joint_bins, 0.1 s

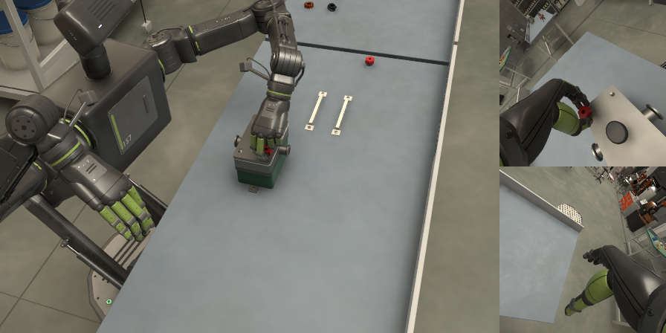R joints 138 69 -84 102 -83 106 -146, 377 -354 357, 0 0 -100, 100 0 0, 96, tips 15 -12 123, 21 106 124, 4 106 125, -13 107 122, -28 104 102. L joints 104 46 -90 104 120 -66 -32, 421 93 141, 0 1 -100, -3 100 1, 21, tips 16 -28 124, 24 -62 125, 5 -65 124, -10 -43 55, -22 -42 51. Torso joints 283. Base. Camera 915 -760 1092, -38 59 -72, 88 48 -7

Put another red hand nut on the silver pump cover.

128 128 128 128 128 128 128 255 128 128 128 128 128 128 128 128 128 128 128 128 128 128 128 122 116 135 110 136 101 89 15 128 128 128 128 128 128 128 128 128 128 128 128 128 128 128 128 128 128 128
